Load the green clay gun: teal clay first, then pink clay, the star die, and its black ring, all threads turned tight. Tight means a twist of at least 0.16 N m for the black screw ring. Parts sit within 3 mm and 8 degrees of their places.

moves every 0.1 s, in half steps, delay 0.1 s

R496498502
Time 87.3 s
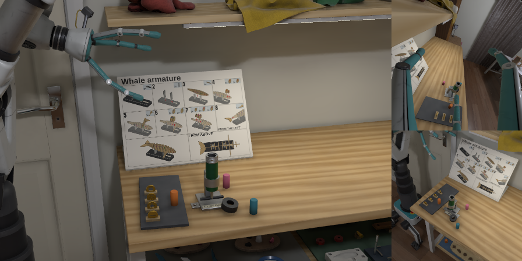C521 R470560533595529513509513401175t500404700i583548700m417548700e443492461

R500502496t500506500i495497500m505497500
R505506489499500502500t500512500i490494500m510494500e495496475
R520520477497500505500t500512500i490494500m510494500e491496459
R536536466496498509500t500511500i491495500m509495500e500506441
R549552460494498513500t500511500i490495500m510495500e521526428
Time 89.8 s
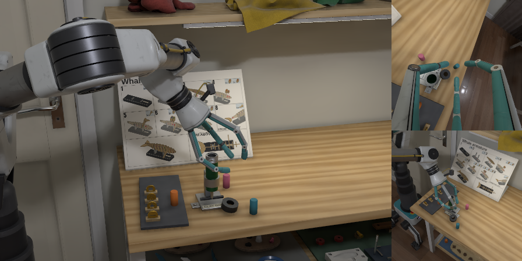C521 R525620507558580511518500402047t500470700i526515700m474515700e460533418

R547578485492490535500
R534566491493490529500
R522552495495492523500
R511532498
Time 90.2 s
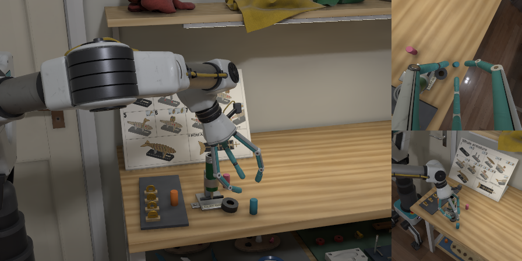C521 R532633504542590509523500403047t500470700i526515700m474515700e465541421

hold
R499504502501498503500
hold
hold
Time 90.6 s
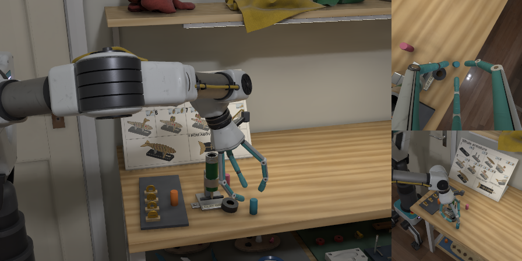C521 R534638504536593509525500403047t500470700i526515700m474515700e467544422

hold
R497500501t500501500i499500500m501500500
R501508503t500506500i495498500m505498500
R505520503
R511534505t500506500i496497500m504497500e510514514
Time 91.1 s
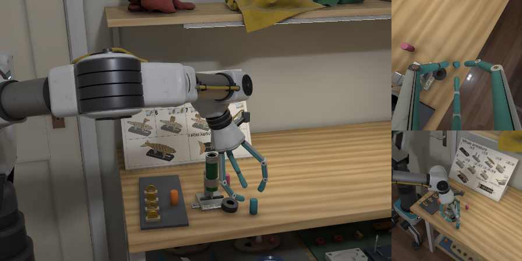C521 R534638504536593510526501403044t500472700i525514700m475514700e467545422

R515544507498502499500t500506500i496497500m504497500e514520519
R515544507t500506500i496497500m504497500e514522519
R513538506t500506500i496498500m504498500e512522515
Rt500506500i496498500m504498500
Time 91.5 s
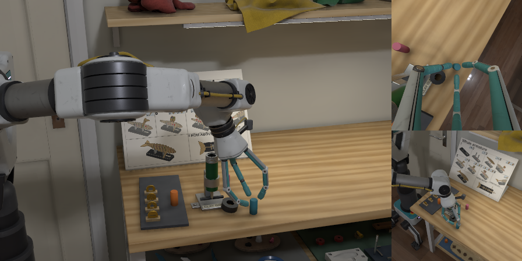C521 R535643504536593509525500403031t500480700i520511699m481511700e468547424

Rt500506500i496498500m504498500
R499502502t500506500i496498500m504498500
Rt500501500i495497500m504497500
Rt500505498i494496498m506496498
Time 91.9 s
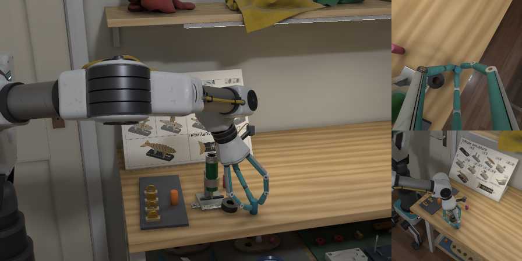C521 R537647505536593509525500403019t500487700i515509700m485509700e469548426

Rt500510496i488493495m512493495
R499494502t500516494i483491492m517490492
R496484502
R495456504500498500500t500514495m517490493
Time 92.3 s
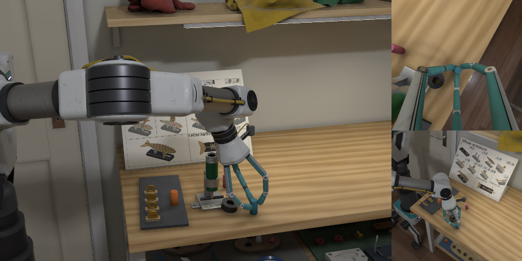C521 R537647505536593509525500403016t500488699i514508699m486508699e469548426

R488426507500496500500t500513495i485490494
R479396510500494500500
R467380514500494500500
R455374518500494500500
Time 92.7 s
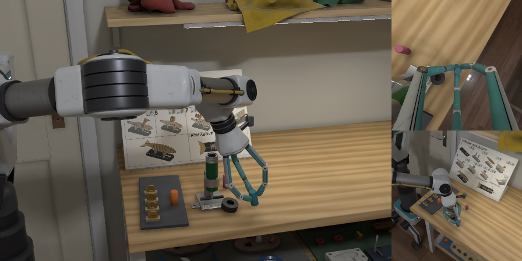C521 R536639505536593510526500404015t500489699i513507699m486508699e468545424

R443374522500494500500e473440487
R431378529500494500500
R421386534499492502500
R407406540499492502500
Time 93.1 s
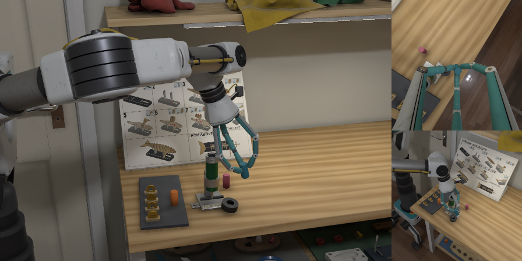C521 R529620508536593511529500404015t500489699i513507699m487508699e464536422

R404428542
R414458537500494500500
R434480529
R459496516
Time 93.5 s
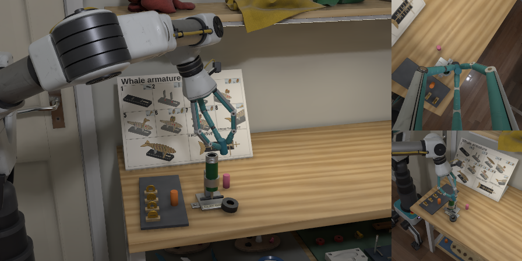C521 R515608514535593512533500406015t500489699i513507699m487508699e461528422

Rt500512496i484492494m517488493
hold
hold
hold
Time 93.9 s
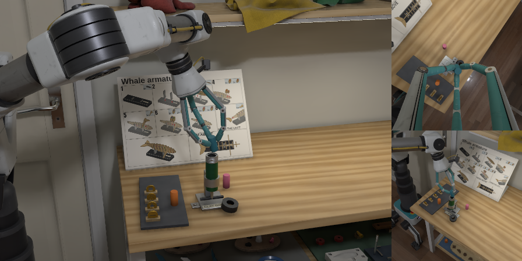C521 R510607516535593513534500406015t500489699i512508699m486508699e460527423

hold
hold
hold
R495496504
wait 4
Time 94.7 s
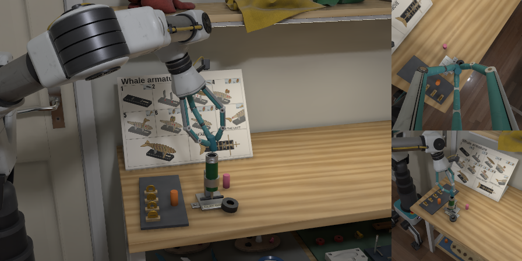C521 R510607516535593513534500406015t500489699i512508699m486508699e460527423

R501498503494500506500i485491495m517490493
R501500506490500512500
R505502508487500520500
R506504513484500525500i485491494m518489492
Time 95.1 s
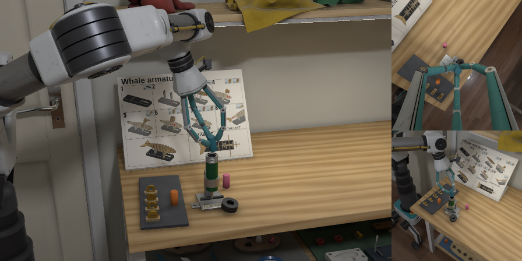C521 R510607516532594510534499406015t500489699i513508699m486508699e461527424

R505504510484500525500e524504551
R503508509486500522500e520504544
R500514507
R498520503
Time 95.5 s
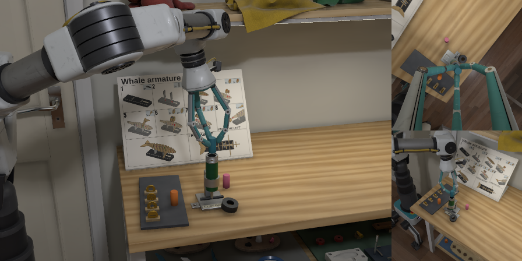C521 R510609517519598502534496406015t500489699i513508699m487508699e465527432

R499524502
R497526501
R497526501
R497522501
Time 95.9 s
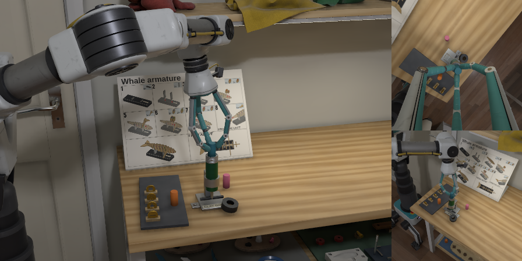C521 R510613517517598501534495406015t500489699i513508699m487508699e466529434

R499514502
R498506503
hold
hold
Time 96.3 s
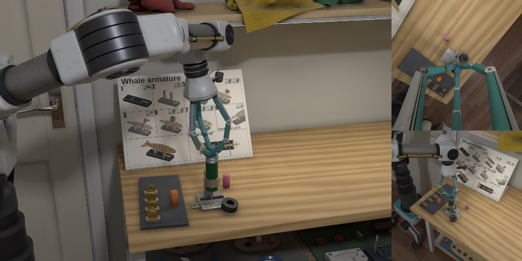C521 R510616517518598501534495406015t500489699i513508699m487508699e467530434

hold
Rt500509497i488493495m513491494
R497496501t500503499i496498498m504497498
R497494501t500499500i501500500m499500500
R497492501t500499500i501501500m499501500
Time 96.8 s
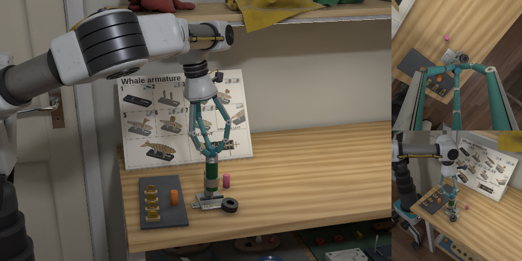C521 R510616517518598501534495406017t500488699i513508699m485508699e467530434

R496488502t500498500i502501500m499501500
R500484504500498500500t500498500i502501500m499501500
R512478510498482499500t500493500i505502500m496502500
R530476517496462495500t500488500i509505500m491505500
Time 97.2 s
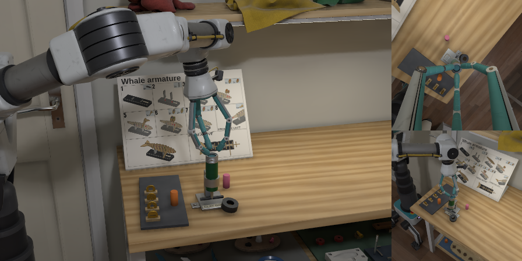C521 R510614517518598501535495406022t500485699i516509699m484510699e466530434

R552492531494434491500t500486500i510506500m490506500
R569514544493412486500m494503500e522530529
R569540559489398484500
R556560567487390480500
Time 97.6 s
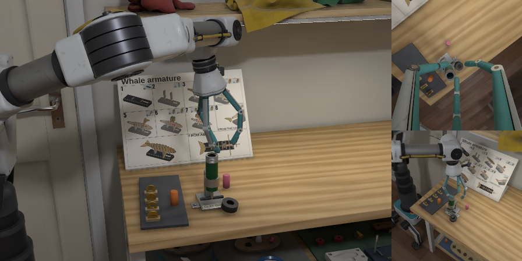C521 R519614522521598505564491423047t500470699i526515699m474515699e468532436

R524576570485388476500
R494586565484388473500
R467590555484392473500
R454588546483398475500e511534502
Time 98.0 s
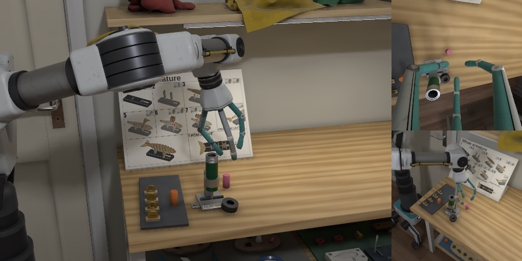C521 R524625532527595511593477472048t500470699i527516699m474515699e472539442

R459574533485416479500
R473556523488438482500
R485534512492464490500
R491516506496482495500
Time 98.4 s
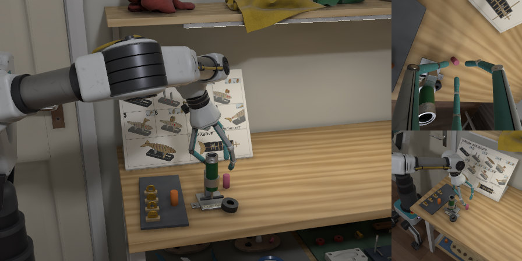C521 R519636538532593517593465516048t500470699i527516699m474515699e474543443

hold
hold
hold
R502508504t500502500i498499500m502499500
R506520506t500504500i496498500m504498500
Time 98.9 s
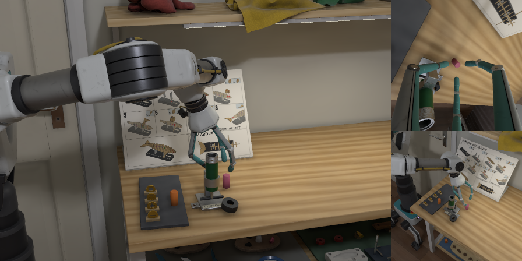C521 R518638538532593518591464521048t500470699i527516699m474515699e474544443

R511536509
R512546510t500504500i497498500m504498500
R512544510t500504500i497498500m504498500
R512536508t500504500i497498500m504498500
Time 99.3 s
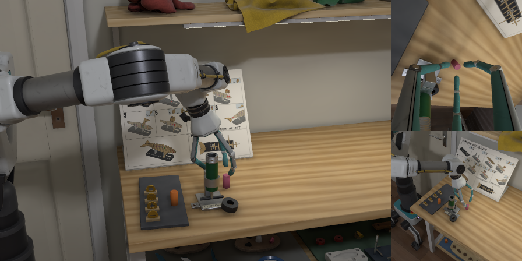C521 R520642539532593518591465521039t500474699i523514699m478513699e475547445

R506522506t500504500i497498500m504498500
R502510504502500501500t500504500i497498500m504498500
Rt500504500i497498500m504498500
Rt500504500i497498500m504498500
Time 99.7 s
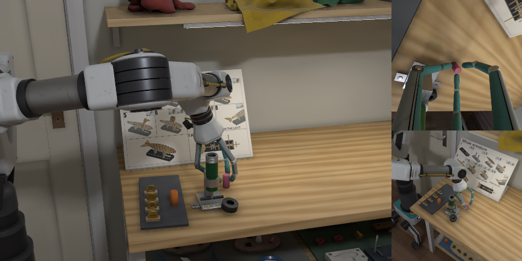C521 R521647540532593518591465521028t500480699i519511699m483510699e476550446

Rt500504500i497498500m504498500
Rt500504500i497498500m503498500
R498492503t500504500i497498500m504497500
R496482502t500499500i501500500m500499500
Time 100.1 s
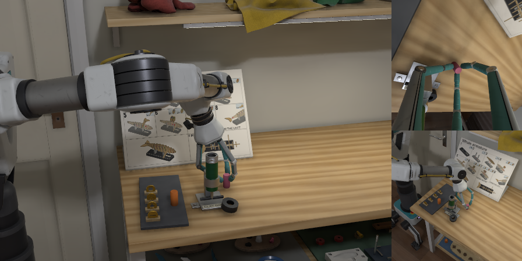C521 R521647540532593518591465520020t500484699i515509699m487508699e476550446

R496454500t500504498i494496498m507496497
R494424494498502499500t500510496i487493495m513492494
R490394486498504499500t500514495i483491493m517491493
R485376476500506500500m516491494e475436465
